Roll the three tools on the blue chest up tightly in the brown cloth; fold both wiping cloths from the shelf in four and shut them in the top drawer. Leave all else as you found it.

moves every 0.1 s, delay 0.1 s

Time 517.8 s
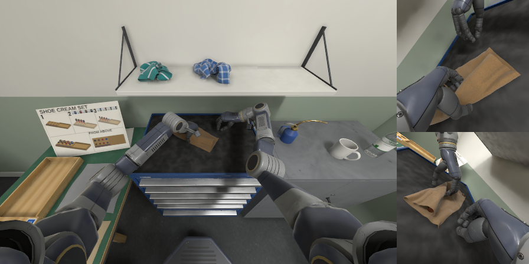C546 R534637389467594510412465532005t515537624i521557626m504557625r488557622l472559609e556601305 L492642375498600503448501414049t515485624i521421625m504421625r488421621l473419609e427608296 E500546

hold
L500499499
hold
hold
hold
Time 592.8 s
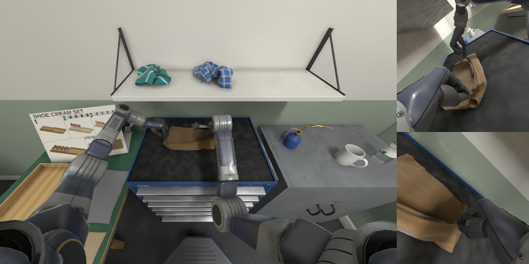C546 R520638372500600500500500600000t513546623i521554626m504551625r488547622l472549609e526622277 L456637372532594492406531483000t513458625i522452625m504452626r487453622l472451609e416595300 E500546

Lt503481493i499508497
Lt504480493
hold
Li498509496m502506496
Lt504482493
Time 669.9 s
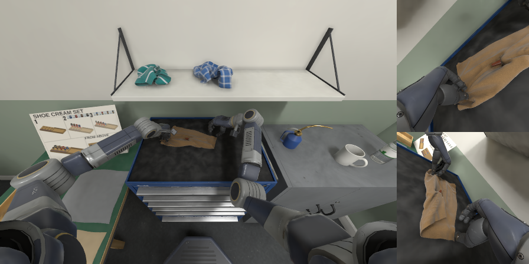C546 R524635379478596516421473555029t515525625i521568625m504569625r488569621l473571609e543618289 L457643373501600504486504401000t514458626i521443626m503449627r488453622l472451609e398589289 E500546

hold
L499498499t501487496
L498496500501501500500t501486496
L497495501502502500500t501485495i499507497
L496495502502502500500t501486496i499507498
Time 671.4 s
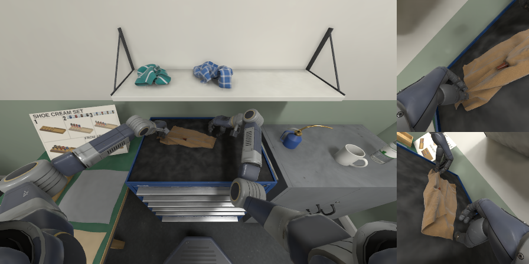C546 R524635379478596516421473555029t515525625i521568625m504569625r488569621l473571609e543618289 L453640377502600509478510403000t515458626i521444626m504449628r488453622l472451609e395587286 E500546

L498499501
hold
hold
hold
R491499498502498499500t500506499i500497500m500496500r500496500l500496500
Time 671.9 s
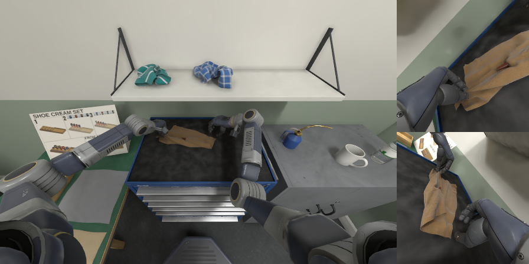C546 R524635379478596516421473555029t515525625i521568625m504569625r488569621l473571609e543618289 L452639378503599510476510403000t515458626i521444626m504449628r488453622l472451609e394587286 E500546

R480498497504497497500t500507499i500496500r500495500l500495500
R476498496505497497500t500506500i500496500m500495500r500495500l500495500
R476498496504496497500t500504500i500496500m500495500r500495500l500495500
R477499497504496497500t500503500i500496500m500495500r500495500l500495500
R477500497504497497500t500504500i500496500m500495500r500495500l500495500
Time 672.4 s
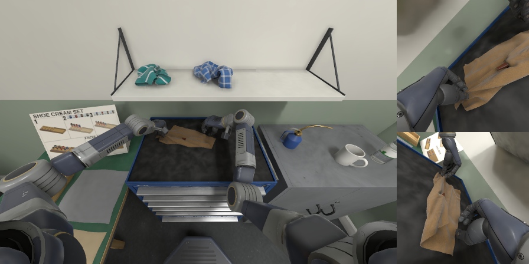C546 R512634378482596522416474548014t515533624i521562625m504562625r488562622l472564609e539620287 L452639378503599510476510403000t515458626i521444626m504449628r488453622l472451609e394587286 E500546

R477499497504497497500t500504500i500496500m500495500r500495500l500495500
R478499498504496497500t500504500i500496500m500495500r500495500l500495500
R478499498505496497500t500504500i500495500m500495500r500495500l500494500
R477500498504497497500t500504500i500495500m500495500r500495500l500494500
R477500498502497497500t500504500i500495500m500495500r500495500
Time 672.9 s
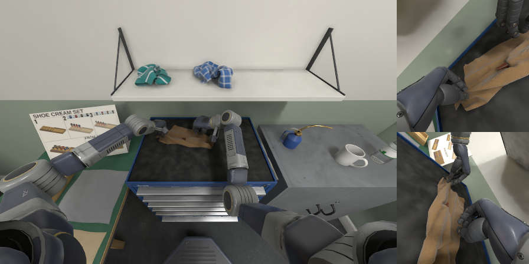C546 R499634378486595528412476540002t515538624i521556625m504554625r487554622l472555609e535620285 L452639378503599510476510403000t515458626i521444626m504449628r488453622l472451609e394587286 E500546

R477499499501497498500t500504500i500495500r500497500e489494503
R478500499500498498500t500504498i500497499m500499499e489493503
R478500499500498498500t501516494i499491497m500496498
R478500499500498499500t503528486i499485493m500492496
R478501499500498499500t503521491i499488495m500494497
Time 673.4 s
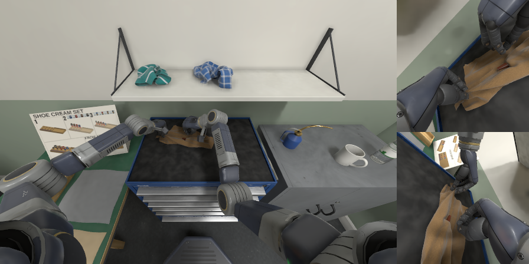C546 R486635378489596527409479536000t515545623i522552625m504550624r488551622l472553609e530617287 L452640378503599510476510403000t515458626i521444626m504449628r488453622l472451609e395587286 E500546

R478502499500498498500t502510496i498493497m500497499
R478502499500497498500t501499501i497498499m500500501
R480504499500497497500t501498501i499498500
R484506499499497497500t501499500i500498499
R491508499496497498500
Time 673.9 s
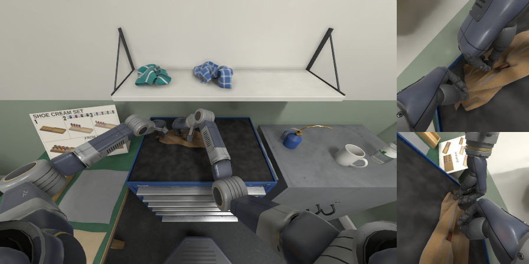C546 R474638378493596526406485531000t514544623i522553626m504550625r488551622l472553609e526612289 L452640378503599510476510403000t515458626i521444626m504449628r488453622l472451609e395587286 E500546

R498509500494498498500i500497499
R501511500493499498500
R502511499493500498500
R503507499t501507498i499494498m500498499r500496500l500496500
R504502498t503520491i498487495m501494497
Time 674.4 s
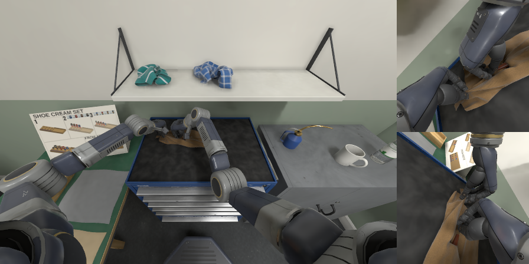C546 R474643378496599514405491531000t515544623i522552626m504550625r487550622l472552609e526607294 L452640378503599510476510403000t515458626i521444626m504449628r488453622l472451609e395587286 E500546

R505499497t505532482i497480490m501491494
R505499497t505531482
R505499497i497480490
R505499497
R505499497
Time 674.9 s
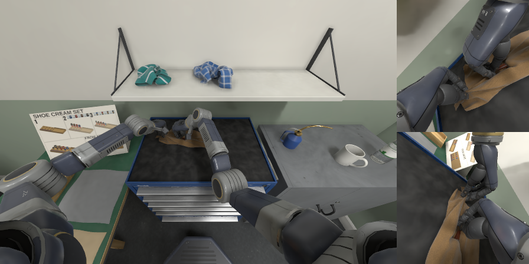C546 R476643377496599515405491531000t513550621i522551625m503549624r487547622l472549609e527609293 L452640378503599510476510403000t515458626i521444626m504449628r488453622l472451609e395587286 E500546

R505499497
R505499497
R505499497
R505500497
R505500497
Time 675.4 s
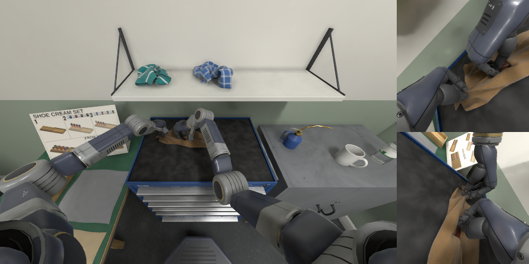C546 R478643377496599515405491531000t513550621i522551625m503550624r487547622l472549609e528610292 L452640378503599510476510403000t515458626i521444626m504449628r488453622l472451609e395587286 E500546

hold
hold
hold
hold
hold
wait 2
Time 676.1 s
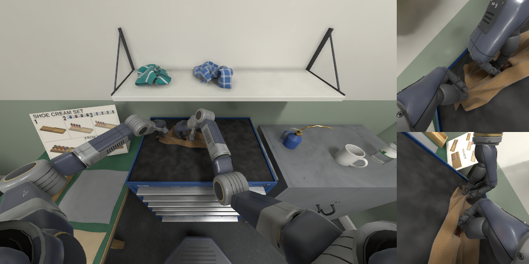C546 R478643376496599515405491531000t513550621i522551625m503550624r488547622l472549609e528611292 L452640378503599510476510403000t515458626i521443626m504449628r488453622l472451609e395587286 E500546

hold
hold
hold
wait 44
R502499498
R504500498
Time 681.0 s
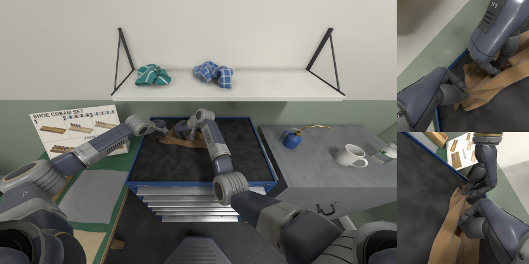C546 R478643376496599515405491531000t513550621i522551625m503550624r488547622l472549609e528611292 L452640378503599510476510403000t515458626i521444626m504449628r488453622l472451609e395587286 E500546

R504500498
R504500497
R504500497
R505500497
R505500497
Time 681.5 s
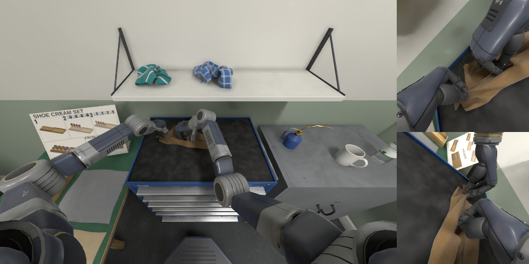C546 R480643376496599515405491531000t513550621i522551625m503550624r488547622l472549609e529612291 L452640378503599510476510403000t515458626i521443627m504449628r488453622l472451609e395587286 E500546

R504500497
R504500498 Lt501485495i500508497m501507496
R505500498 Lt501483494i499509496m501508496
R505500497 Lt501481494i499510497
R504500497 Lt501480493i499511496m501509496
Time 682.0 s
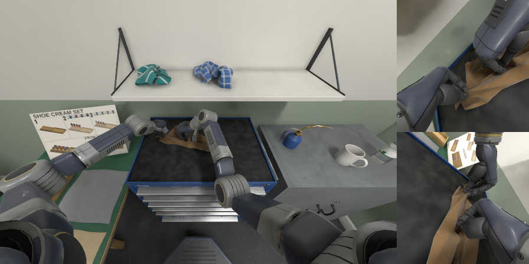C546 R482644375496599515405491531000t513551621i522551625m503550624r488547622l472549609e529613290 L452640378503599510476510403000t515457626i521443626m504449628r488453622l472451609e395587286 E500546

Lt502478492i499512496m501509495
Lt502477491
hold
Li499513495m500510495
hold
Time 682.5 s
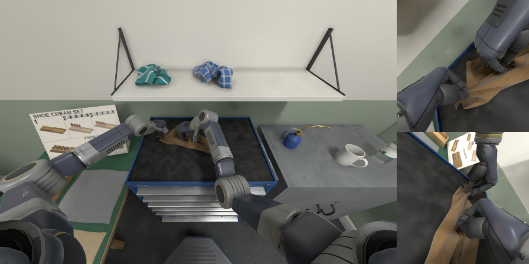C546 R482644375496599515405491531000t513551621i522551625m503550624r488547622l472549609e529613290 L452640378503599510476510403000t515456625i521443627m504449627r488453622l472451609e395587286 E500546

hold
R502499499
hold
hold
hold
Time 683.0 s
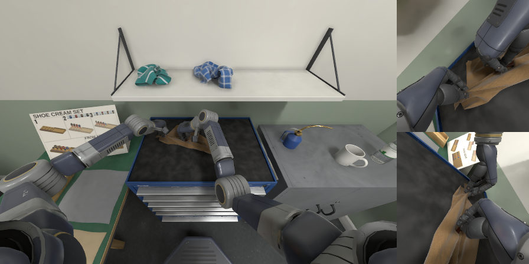C546 R482644375496599515405491531000t513551621i522551625m503550624r488547622l472549609e529613290 L452640378503599510476510403000t516456625i522443627m502451627r488453622l472451609e395587286 E500546

hold
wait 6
Lt501481493i499512496m502507496
Lt500487496i499509497m502506497
Lt500488496i499508497m502505497
hold
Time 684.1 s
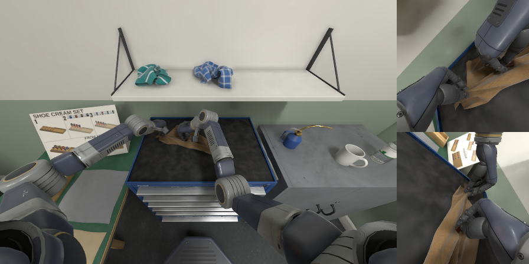C546 R482644375496599515405491531000t513551621i522551625m503550624r488547622l472549609e529613290 L452640378503599510476510403000t516456625i522442627m504450627r488453622l472451609e395587286 E500546

hold
Lm500506497
hold
hold
hold
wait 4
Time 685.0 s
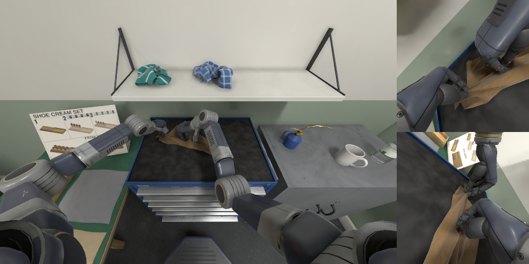C546 R482644375496599515405491531000t513551621i522551625m503550624r488547622l472549609e529613290 L452640378503599510476510403000t516456625i522442627m503450627r488453622l472451609e395587286 E500546

hold
hold
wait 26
R502500498 L501499501501501500500
Rt506522488i498483492m502492496 L500499502501502500500
R502500498t505518491i498485493m502493497 L500500503
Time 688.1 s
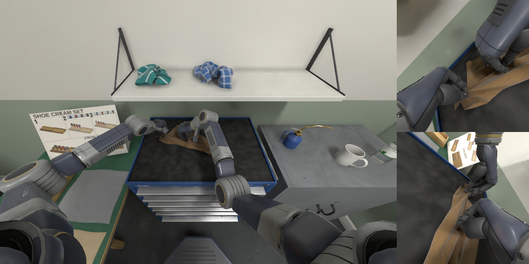C546 R482644375496599515405491531000t513551621i521551625m503550624r488547622l472549609e529613290 L452640379503599511475511404000t516456625i522442627m503450627r488453622l472451609e395587286 E500546

R502500497t505516492i498486494m502494497 L500500503501501500500t500486495i498509497
Rt504514493i500486494m502494497 L500500503501502500500t500484495i498510497m501507497
R502500497t504513494i500487494m501494497 L500500503t500483494i498511496
Rt504512495i500487495 L500499503501501500500t501481493i499512496m501508496
R502500497t503511495 L500499503501502500500t501479492i499513495
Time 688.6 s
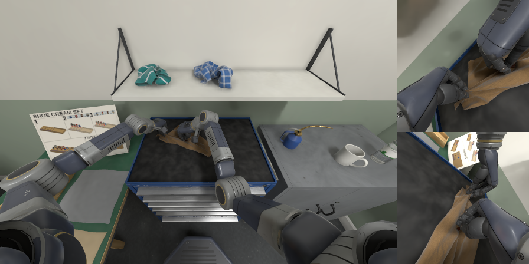C546 R482644374496599515405491531000t514550621i522553626m504550625r488547622l472549609e530614290 L452640381503599512472512405000t516456625i521442627m503450627r488453622l472451609e395587287 E500546

Rt503510496m501495498 L499500503
R502499497i498488495 L499500503501501500500t501479492
L499500503501501500500
R502500497t503509496 L499499503501501500500
L499499502501501500500
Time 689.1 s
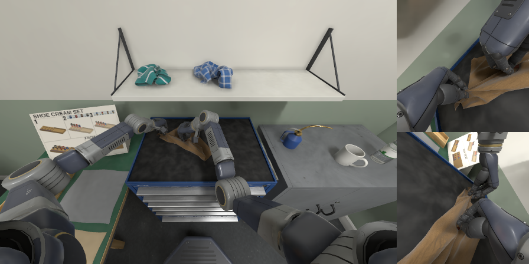C546 R482643374496599515405491531000t514550622i521554626m504551626r488547622l472549609e530614289 L452640383504599513470513406000t516455625i522442627m503451627r488453622l472451609e396587288 E500546

hold
hold
hold
hold
R503500497500501500500t503513494i499485494m501494497
R504500497500502500500t505523487i498479491m501491495
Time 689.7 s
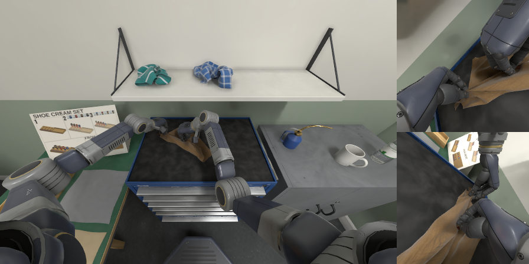C546 R483643373496599515405491531000t514550622i521554626m504551626r487547622l472549609e530615289 L452641383505599513469514406000t516455625i522442627m503451627r488453622l472451609e396587288 E500546

R504501496500502500500t506527484i498477489m501489494
R503501496500502500500
R502500497500503500500t505524486i497481491m500490495 Lt501482493i499512496
R502499497500503500500t504517491i498484493m500492496 Lt500483494i499511496m502506497
R502499497500503500500 L501499499t500489496i499508497m502505497
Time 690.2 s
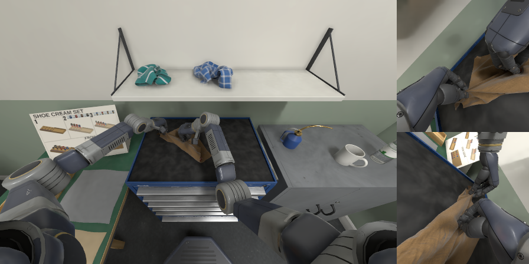C546 R484644372496599515407491536000t514551621i521553626m504550625r488547622l472549609e530617287 L451640384504599513469514406000t516456625i522442627m503451627r488453622l472451609e396587288 E500546

R503500497500503500500t504515493i498486494m501493497
R503500496500502500500t502509495i495491496m500495497
R502499496500502500500t501508497i495493497
Rt502508496
R501499499i498491496m501495498
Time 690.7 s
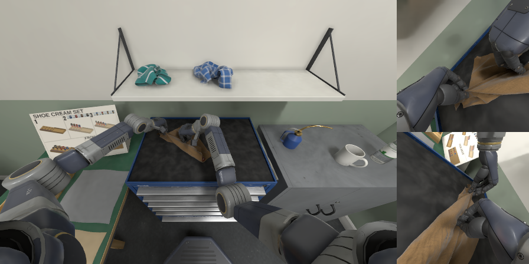C546 R484644371497599515409491540000t514551621i522551626m504550625r487547622l472549609e530618285 L451640384504599513469514406000t517456625i522442626m504450627r488453622l472451609e396587288 E500546

Ri498490496
hold
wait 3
R502498499
hold
hold
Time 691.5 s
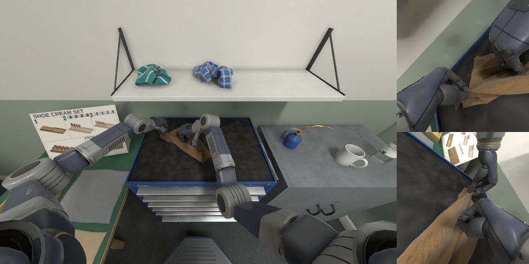C546 R485644371497599515409491540000t514551621i522551626m504550625r488547622l472549609e530618285 L451640384504599513469514406000t517456625i522442626m504450627r488453622l472451609e396587288 E500546

hold
R501490500501500503500t503506497i498493497m500497498r500502500l500502500
R502481500503501506500t502493501i499502499m500506500r500508500l499507500
R504482500503503507500t501480503i499509500m500517502r499518500l499517501
R505487498501504506500t501475504i500516501m500514501r500515500l500519500
R508490497500506504500i500513500m500509500r500514500l501513500
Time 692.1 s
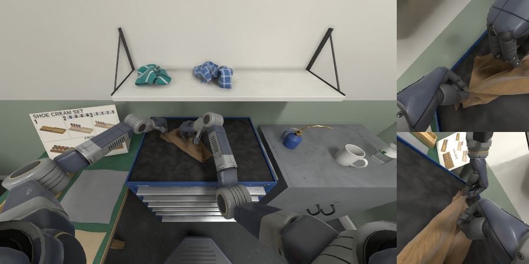C546 R485637372489598518411482543002t514542622i522557625m504560626r487559622l471560610e531619284 L451640384504599513469514406000t517456625i522442626m504450627r488453622l472451609e396587288 E500546

R512492497499507504500t500489501i499509500m500505499l501507499
R518493495499507504500i499503499e501505493
R523493494499507503500
R524494493499507503500
R525496493499507503500
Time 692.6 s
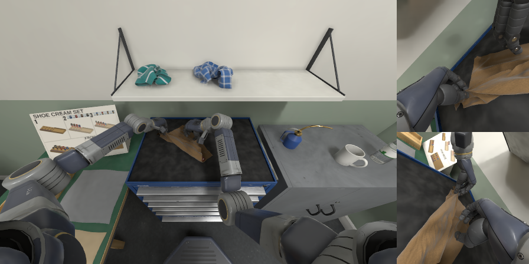C546 R494633370485597519419477554028t515525625i521568625m504568626r487569622l472571609e533623279 L451641384504599513469514406000t517456625i522442626m504450627r488453622l472451609e396587288 E500546

R525497492499506502500
R525497492499505502500
R525498492500504502500
R526499492500504502500
R525498492499504502500
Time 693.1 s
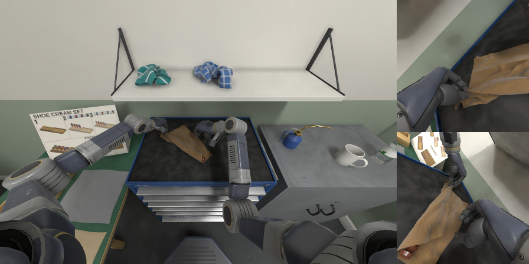C546 R507632366482596520426474562028t515525625i521568625m504568626r487569622l472571609e537627274 L451641384504599513469514406000t517456625i522442626m504450627r488453622l472451609e396587288 E500546

R525498492499504502500
R525499491499504502500
R523500491500503501500
R514500495500502501500
R505500498
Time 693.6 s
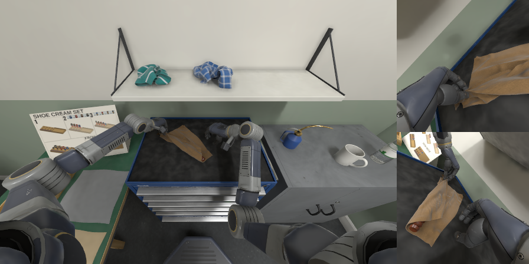C546 R520631362481596520432472568028t515525625i521568625m504568626r487569622l472571609e540629271 L451641384504599513469514406000t517456625i522442626m504450627r488453622l472451609e396587288 E500546

hold
hold
R500499499
hold
hold
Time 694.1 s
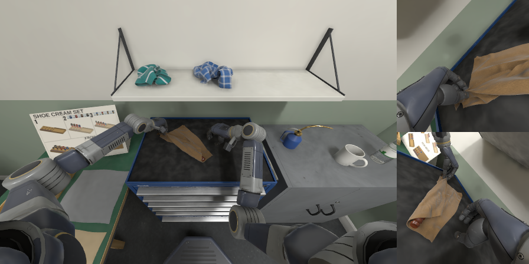C546 R520632362480596520432472568028t515525625i521568625m504568626r487569622l472571609e540629271 L451641384504599513469514406000t517456625i522442626m504450627r488453622l472451609e396587288 E500546

hold
R498500495500502500500
R496501492501503500500
R496502491501503500500
R496503492501504501500
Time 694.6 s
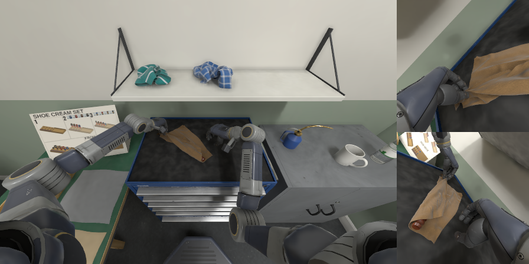C546 R519632360481596521434472570028t515525625i521568625m504568626r487569622l472571609e540631268 L451641384504599513469514406000t517456625i522442626m504450627r488453622l472451609e396587288 E500546

R496504492500504501500
R497504493500504501500
R496505493501504500500
R496505493501504500500
R497505494501503501500
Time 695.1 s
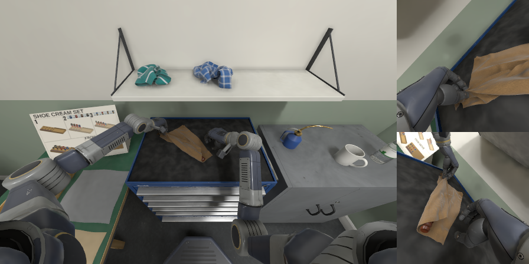C546 R517634356482596523440470574028t515525625i521568625m504568626r487569622l472571609e542633260 L451641384504599513469514406000t517456625i522442626m504450627r488453622l472451609e396587288 E500546

R497506494501503501500
R497507495500504501500
R497508496500503500500
R497509496501502500500
R497510496
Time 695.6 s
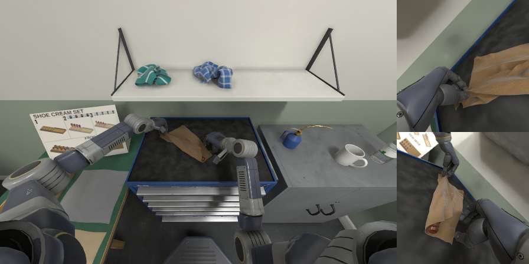C546 R515639354482595525445469578028t515525625i521568625m504568626r487569622l472571609e544635255 L451641384504599513469514406000t517456625i522442626m504450627r488453622l472451609e396587288 E500546

R498510497500500500500
R498510497
R499506498
hold
R501501499
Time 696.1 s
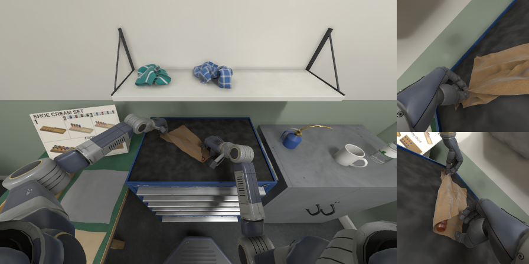C546 R513643354482595526445469578027t514526624i521568625m504568626r487569622l472571609e545636252 L451640384504599513469514406000t517456625i522442626m504450627r488453622l472451609e396587288 E500546

Rt501499500
hold
R503501502500499500500 L501499497
R505501505 L502499496500499500500
R507500507500499500500t500498500 L502500495
R508500508500498500500 L502499495500499500500
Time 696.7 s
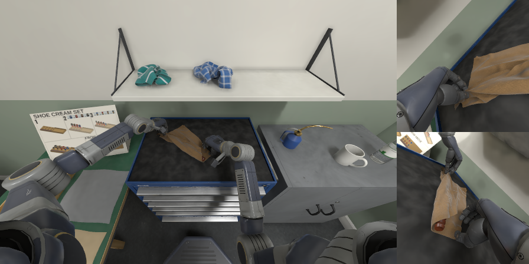C546 R515643356482595525444469577027t516526624i521568625m504568626r487569622l472571609e544635255 L452641383504599513470514406000t517456625i522442626m504450627r488453622l472451609e396588288 E500546

R509500508500497500500 L502499495
R508500509500497501500 L502499495499499501500
R508500510500498500500t499498501e493496513 L502499494
R508500511500497500500 L503499493500499500500
R507500512501497500500 L502499493500498500500
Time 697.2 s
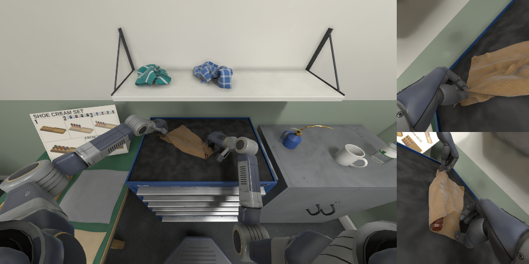C546 R518643361481595524440469574028t516526624i521568625m504568626r487569622l472571609e541633262 L452640380504599512472513405000t517456625i522442626m504450627r488453622l472451609e395588286 E500546

R508501512501497500500t498498500 L502499493500498500500
R507501513500497500500t498497500 L502500493499498500500
R507501514500497500500 L503500493
R506501514500497500500 L503499493500499500500e499498500
R506500515500497500500 L503499493500498500500
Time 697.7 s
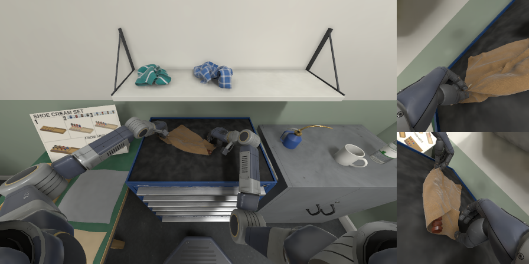C546 R522643369479595522436469570028t516526624i521568625m504568626r487569622l472571609e541630271 L453641376503599512475512404000t517456625i522442626m504450627r488453622l472451609e394589285 E500546

R505500515501497500500t498497501 L503499493499498501500
R504501515501497500500 L502500492499498501500
R503501515500496500500 L503499492
R502501515500496500500 L502499492500498500500
R501501515501497500500t498497500 L503500493499498500500
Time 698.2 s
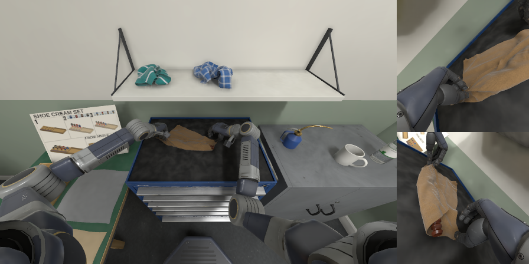C546 R523643378478595521431469566028t515525625i521568625m504568626r487569622l472571609e541625281 L454640373502599511479511403000t517456625i522442626m504450627r488453622l472451609e393590283 E500546

R500501514501497500500 L503500493
R500501514500497500500 L503499493500499500500
R499501514500497500500t498498500 L502499493500498500500
R499501514501497500500 L502499493499498500500
R498501513501497500500 L502500493499498500500
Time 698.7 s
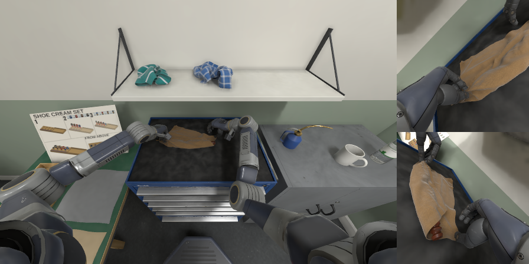C546 R522643386477595520427469561028t515525624i521568625m504568626r487569622l472571609e542619289 L455640369502599510482510402000t517456625i522442626m504450627r488453622l472451609e393591282 E500546

R497501512500497500500 L502500493
R497501511500497500500 L502499493499499501500
R496501510501497501500 L502499494
R496501510501498501500 L503499495500499500500
R497501509500498500500 L502500495500498500500
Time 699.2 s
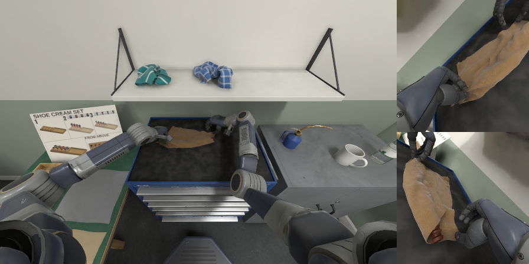C546 R520643393475595519424469557028t514525624i521568625m504568626r487569622l472571609e543612296 L456640366501600509484509402000t517456625i522442626m504450627r488453622l472451609e393592281 E500546

R496501507t499499501 L502500495
R496501506501498500500t500499501 L502499496
R497501505 L501499496500499500500
R499501503
R500501501500500500500
